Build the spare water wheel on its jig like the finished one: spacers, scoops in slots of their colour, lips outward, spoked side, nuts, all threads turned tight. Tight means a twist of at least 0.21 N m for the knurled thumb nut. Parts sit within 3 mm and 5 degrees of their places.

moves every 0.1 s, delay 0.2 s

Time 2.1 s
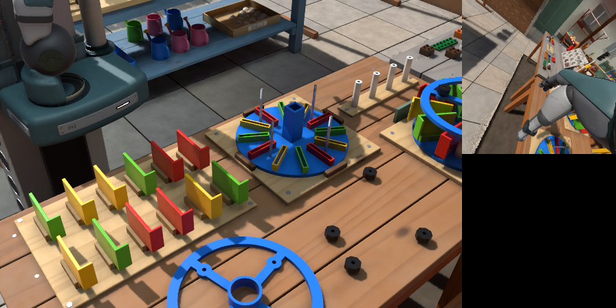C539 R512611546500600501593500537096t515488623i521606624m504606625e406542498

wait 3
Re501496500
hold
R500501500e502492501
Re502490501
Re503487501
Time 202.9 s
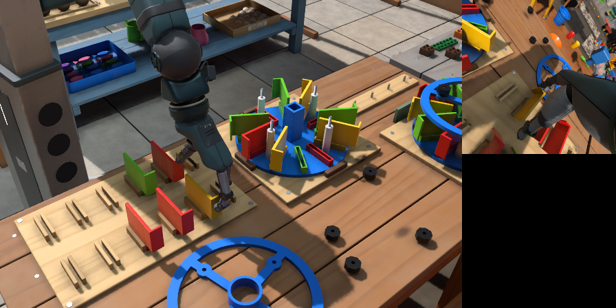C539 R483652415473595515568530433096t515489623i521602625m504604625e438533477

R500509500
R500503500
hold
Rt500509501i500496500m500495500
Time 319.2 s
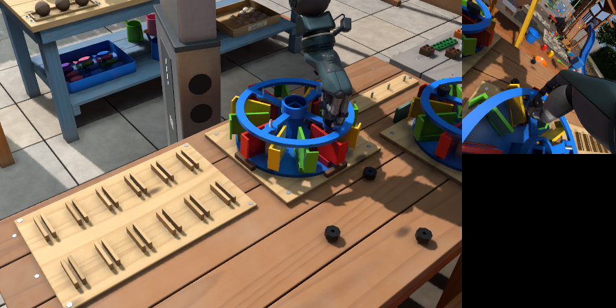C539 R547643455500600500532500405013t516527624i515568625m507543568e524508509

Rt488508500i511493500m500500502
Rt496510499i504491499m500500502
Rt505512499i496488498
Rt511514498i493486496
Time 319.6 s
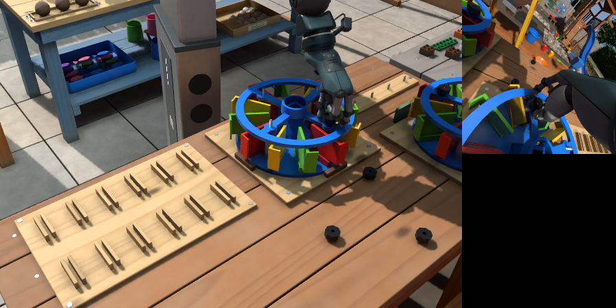C539 R547643455500600500533500405010t501529624i530565625m507543571e524507509

Rt513510499i494490497
R501500500i495492497m500500501
Rt512510498i494492497
Rt513510497
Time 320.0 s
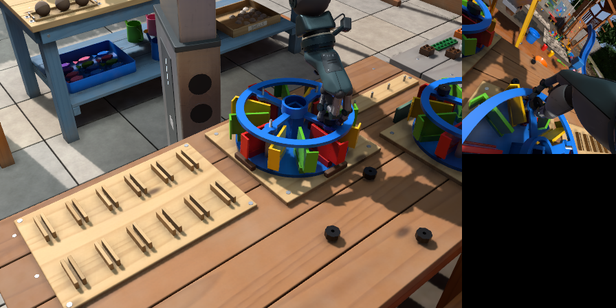C539 R547643455500600500533500405002t502534624i528559625m507543572e524507509

Rt514511497i494491496
Rt515512496i494490496
Ri493490496
Rt514515496
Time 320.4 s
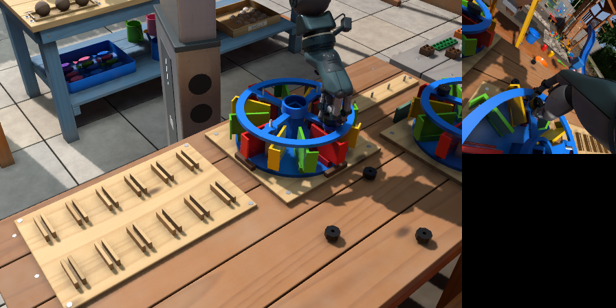C539 R547643455500600500533500405006t505531624i525561625m507543573e524507509

Rt512516495i497487496
Rt506500499i497502500
Rt504498499i498504500
Rt502496500i499505500
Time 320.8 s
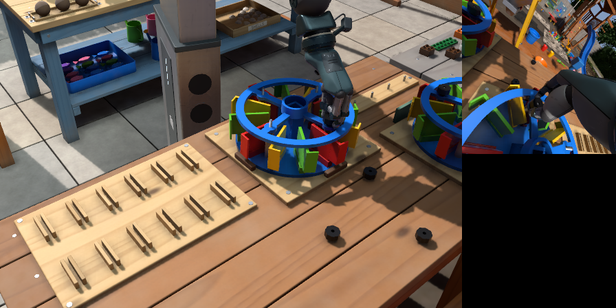C539 R547643455500600500533500405010t515529625i516565626m507543573e524507509

Rt497497500i502504500
Rt490499500i509501500
Rt484504500i515497500
Rt484507500i515494500
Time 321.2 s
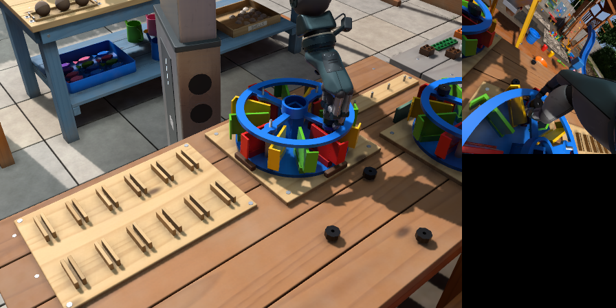C539 R547643456500600500533500405016t516525624i516569625m507543573e524507509

Rt491509500i508492500
Rt501512499i499489498
Rt509514498i493486496
Rt511515498i493486496
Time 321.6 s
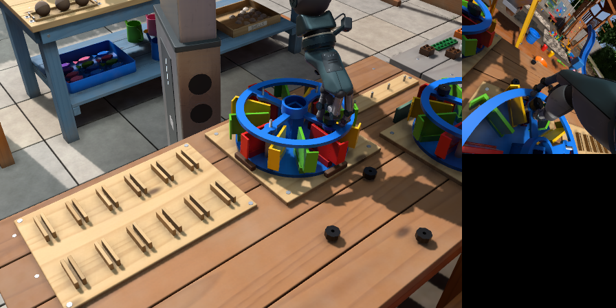C539 R547643455500600500533500405008t500531625i531564626m507543573e524507509

Rt513510499i495492498
Rt513509498i495492497
Rt513510497i494492496
Rt513511497i494492496
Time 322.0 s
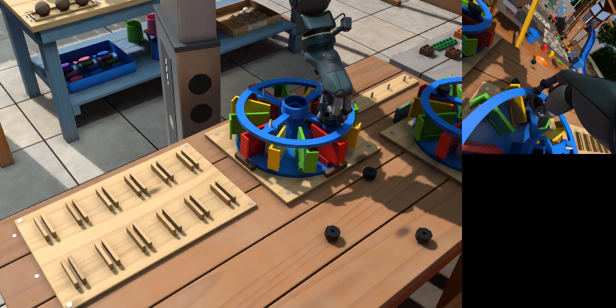C539 R547643456500600500533500405002t502534625i528558625m507543573e524507509

Rt513513496i493491496
Rt513514496i494490496
Rt513515495i495489496
Ri497488496
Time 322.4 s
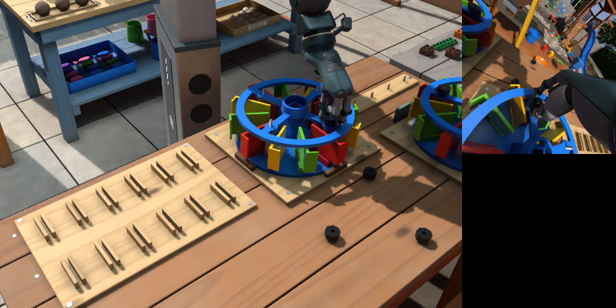C539 R547643456500600500533500406008t509530625i522563625m507543573e524507509

Rt508516495
Rt502498499i497504500
Rt501495499i498506500
Rt498495500i500506500
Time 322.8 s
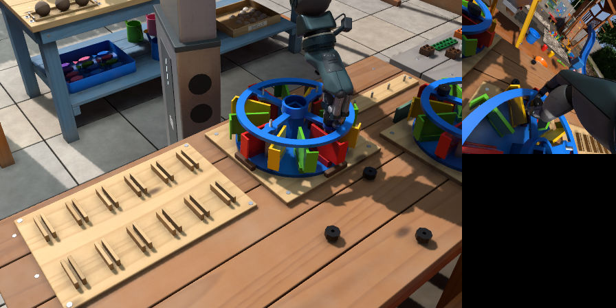C539 R547643455500600500533500406009t518530625i516564625m507543573e525508509

Rt492498500i506503500
Rt486502500i513498500
Rt483507500i515495500
Rt488508500i511493500
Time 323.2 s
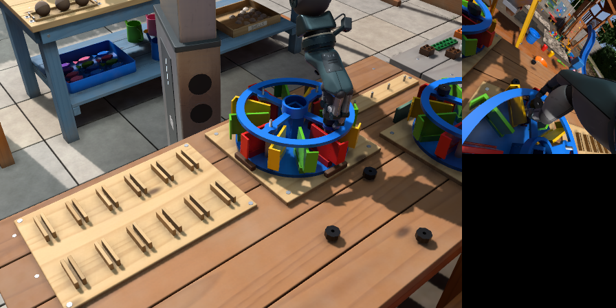C539 R547643455500600500533500405016t516525624i516569625m507543573e524507509

Rt497510500i503491499
Rt507513499i496487498
Rt511515498i493485496
Rt512511499i494491498
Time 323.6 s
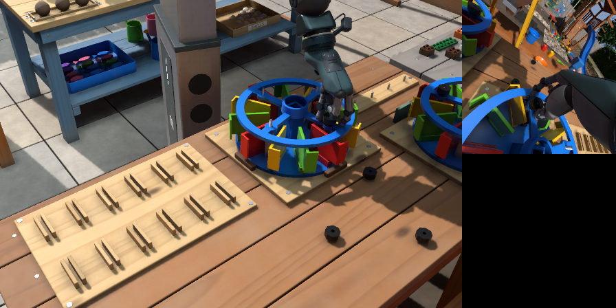C539 R547643455500600500533500405006t500532625i531562625m507543573e524507509

Rt512510498i495492497
Rt512510498i494493497
Rt513511497i494492496
Rt513512496i493492496
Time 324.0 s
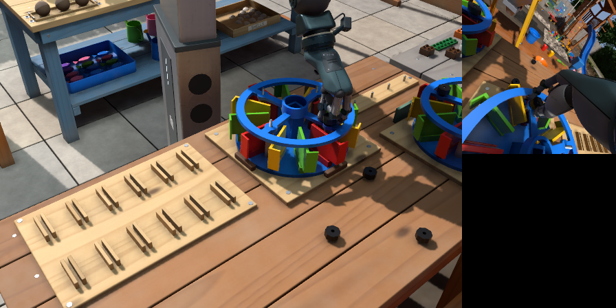C539 R547643456500600500533500405003t503533625i527558625m507543573e524507509

Rt514513496i494491496
Rt513515495i494490496
Rt511515495
Rt508516495i497488496
